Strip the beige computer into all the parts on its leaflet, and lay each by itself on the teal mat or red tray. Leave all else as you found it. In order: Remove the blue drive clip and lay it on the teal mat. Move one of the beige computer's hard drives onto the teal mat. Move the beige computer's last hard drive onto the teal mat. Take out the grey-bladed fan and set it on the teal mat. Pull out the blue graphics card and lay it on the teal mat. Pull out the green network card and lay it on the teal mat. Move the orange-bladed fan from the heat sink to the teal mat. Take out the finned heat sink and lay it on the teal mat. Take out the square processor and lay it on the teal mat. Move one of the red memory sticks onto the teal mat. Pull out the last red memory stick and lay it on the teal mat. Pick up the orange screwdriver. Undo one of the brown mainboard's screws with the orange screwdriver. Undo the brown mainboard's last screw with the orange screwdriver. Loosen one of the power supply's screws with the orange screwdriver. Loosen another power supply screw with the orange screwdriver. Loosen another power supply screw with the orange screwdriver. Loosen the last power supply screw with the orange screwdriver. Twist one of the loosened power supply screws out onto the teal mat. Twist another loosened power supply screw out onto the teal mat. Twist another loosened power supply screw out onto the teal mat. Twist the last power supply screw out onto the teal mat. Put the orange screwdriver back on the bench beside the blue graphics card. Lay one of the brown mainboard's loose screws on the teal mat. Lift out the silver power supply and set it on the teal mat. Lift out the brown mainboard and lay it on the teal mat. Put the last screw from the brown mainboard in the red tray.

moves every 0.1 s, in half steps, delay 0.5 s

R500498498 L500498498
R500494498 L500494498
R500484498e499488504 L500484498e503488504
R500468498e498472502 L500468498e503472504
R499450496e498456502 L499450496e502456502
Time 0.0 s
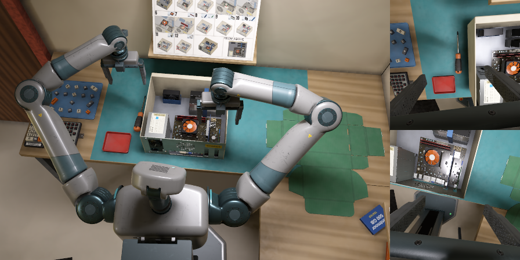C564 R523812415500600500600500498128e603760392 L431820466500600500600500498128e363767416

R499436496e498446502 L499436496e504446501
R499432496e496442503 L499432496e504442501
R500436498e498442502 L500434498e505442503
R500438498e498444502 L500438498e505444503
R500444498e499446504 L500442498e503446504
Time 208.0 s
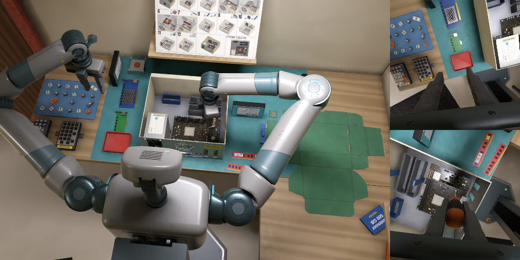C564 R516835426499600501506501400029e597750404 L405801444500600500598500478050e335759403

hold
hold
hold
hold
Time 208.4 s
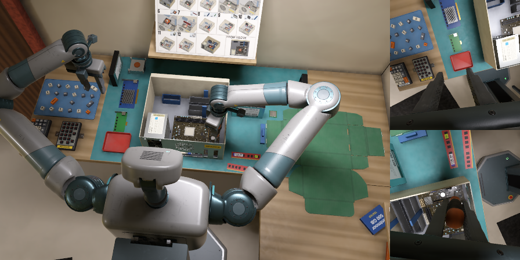C564 R523843419499600500450500414029e603753400 L405801444500600500598500478050e335759403

hold
hold
R500500498
hold
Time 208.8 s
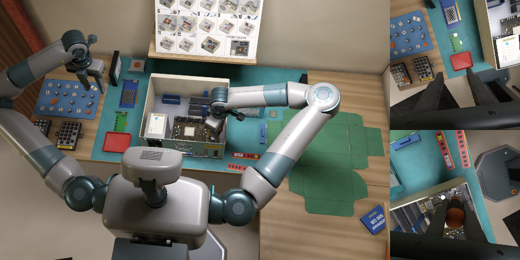C564 R523845419500600500444500417029e603754400 L405801444500600500598500478050e335759403

hold
R500506498
R500514496500498500500
R499522494
R500526496500496498500
R500524498500496500500
R500522498500496500500
R500516498
hold
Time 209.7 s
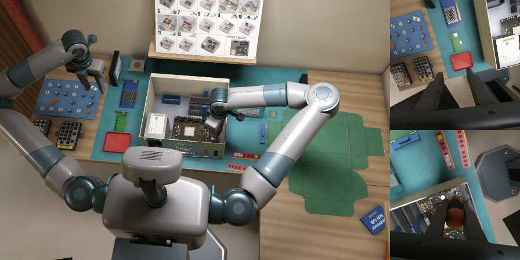C564 R523846419500600500444500417029e603754401 L405801444500600500598500478050e335759403

R502510496
R502514496
R502514496
R500510500500492500500
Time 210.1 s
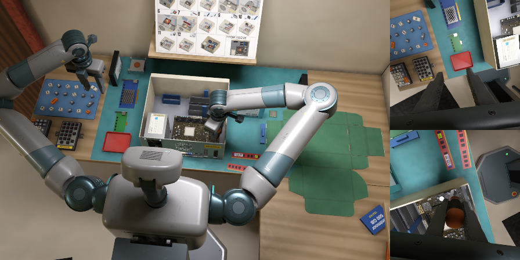C564 R523850418500600500446500416029e602757402 L405801444500600500598500478050e335759403

R500510500500456500500e498506504
R502510500500412500500e502504502
R502510500500378502500e504508500
R502510500500360502500e502514502
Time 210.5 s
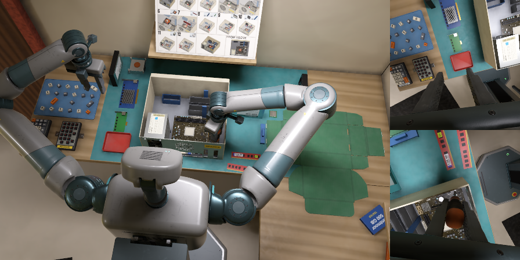C564 R523852418500600500446500416029e602758403 L405801444500600500598500478050e335759403

R502508500500354502500e502514502
R502508500500352502500e500512502
R500508500500352502500e502512502
R500508500502352502500e500512502
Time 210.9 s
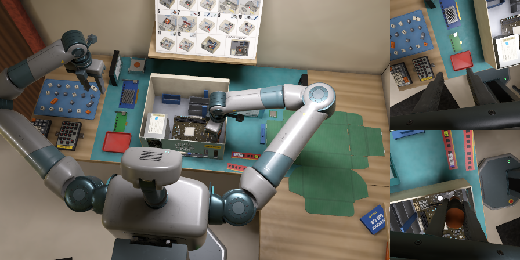C564 R523852418501600500463500407029e602758403 L405801444500600500598500478050e335759403

R500508498502350502500e500512502
R500508498502350502500e502512502
R500508500502350502500e500512502
R500508500502352502500e500514502
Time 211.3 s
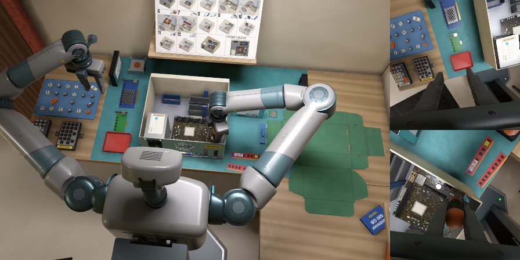C564 R523852419500600499538499407029e602759403 L405801444500600500598500478050e335759403

R500508500502352502500e500516502
R500508500502352502500e500514502
R500508498502350502500e500514502
R500508498502358502500e504510500
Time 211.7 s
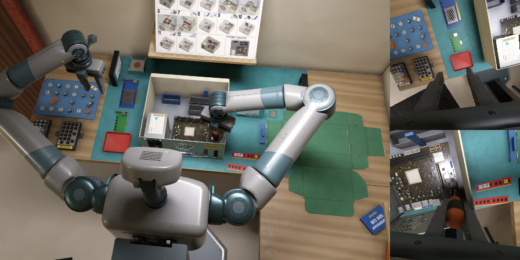C564 R523852419500600499593499463029e602760403 L405801444500600500598500478050e335759403

R500508498502394502500
hold
hold
hold
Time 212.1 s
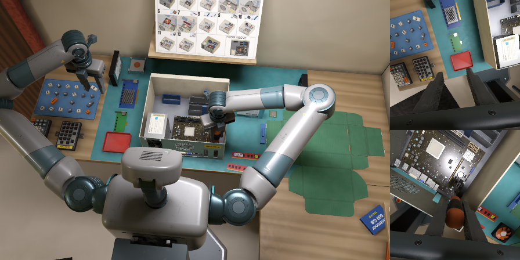C564 R523852419501600499591500541029e602760403 L405801444500600500598500478050e335759403

hold
hold
R500496500500500502500
R500488500500508502500
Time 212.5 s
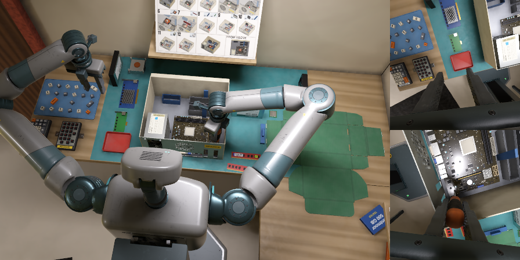C564 R523852418501600499550500587029e602761403 L405801444500600500598500478050e335759403

R500486500500546500500
R500486498500592500500e500490498
R502492496500628500500e504490496
R502496496500644500500e500492498
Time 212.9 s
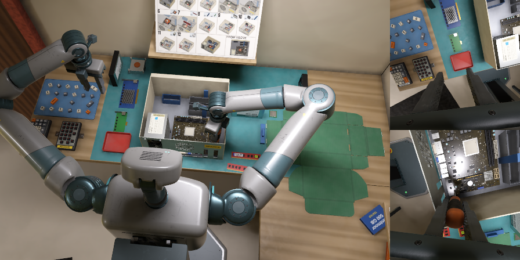C564 R523852418501600500546500589029e602761403 L405801444500600500598500478050e335759403

R502498498500650500500
R502498498500654500500e500492498
R502498498500654500500
R502498498500654500500e498490498
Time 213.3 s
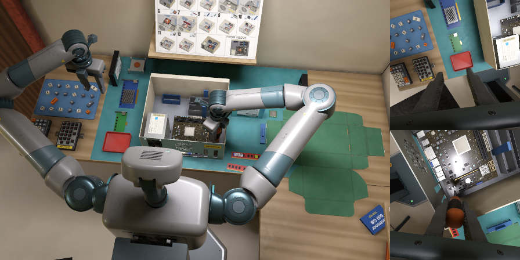C564 R523851419500600499569500572029e602760403 L405801444500600500598500478050e335759403

R502498498500654500500
R502498498500654500500e500490498
R502498498500656500500
R502498498500656500500e498490498
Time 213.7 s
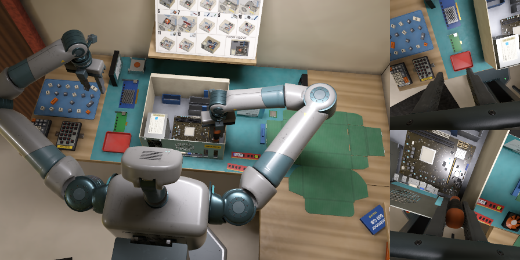C564 R523851419500600499600500499029e602759402 L405801444500600500598500478050e335759403

R500498498500656500500
R500498498500654500500e496490500
R500498496502654500500
R502498496502654500500e494490501
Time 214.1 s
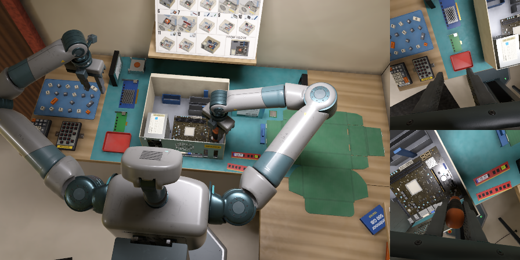C564 R523850419499600499566500425029e602757402 L405801444500600500598500478050e335759403

R502498496502654500500
R502498498500654500500e492490503
R500500498500654500500
R500502498500656500500e490490505
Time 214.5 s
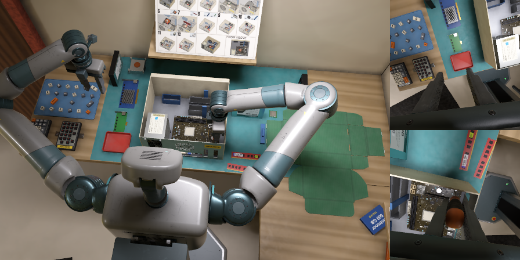C564 R523850419499600500487500401029e602756402 L405801444500600500598500478050e335759403

R500504496500656500500
R500506498500654500500e490494505
R500510498500654500500
R502514498500640500500
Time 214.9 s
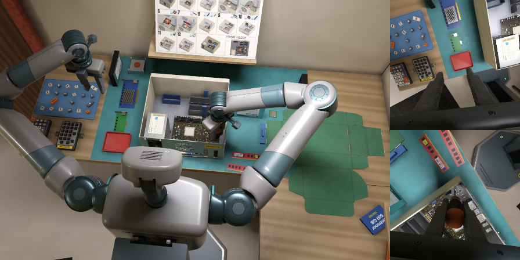C564 R523850419500600501417500444029e601754402 L405801444500600500598500478050e335759403

R502514498500562500500e495506507
R502514498500470500500e497510506
R502514498500398500500e502512504
R502514498500364500500e508516501
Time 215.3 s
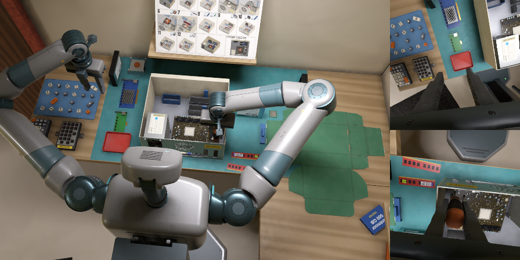C564 R523851419500600501403500524029e600753402 L405801444500600500598500478050e335759403

R504514498500350502500e508518499
R504514498500344502500e508520499
R504514498500344502500e508520499
R504514500500344500500e508520501
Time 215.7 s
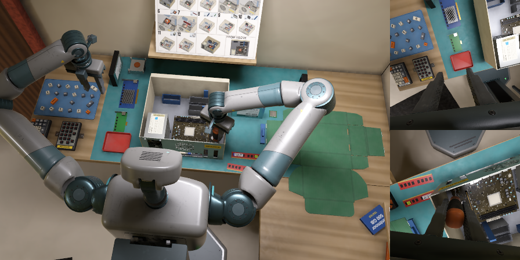C564 R523851419501600501414501550029e599752403 L405801444500600500598500478050e335759403

R504514500500344500500e508518501
R504514500502342500500e506518501
R504514500502342502500e506518501
R504514500502342502500e506518501
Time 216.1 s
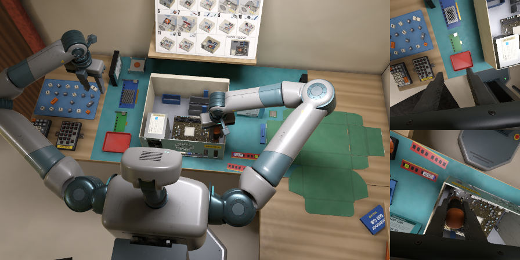C564 R523851418500600501403500474029e600753403 L405801444500600500598500478050e335759403

R502514502502342502500e502518504
R502514502502342502500e502518504
R500514502502342502500e499520506
R500514502502342502500e501520506
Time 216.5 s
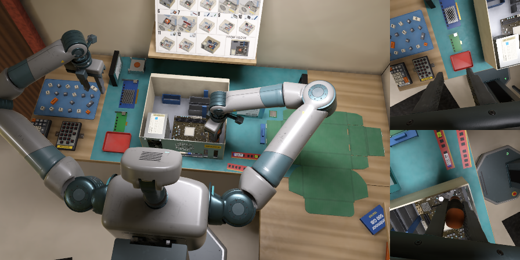C564 R523851418500600500455500411029e601754402 L405801444500600500598500478050e335759403

R500514500502344502500e501518506
R500514500502344504500e502516504
R500514500502342504500e502516504
R500514500502342504500e502518504
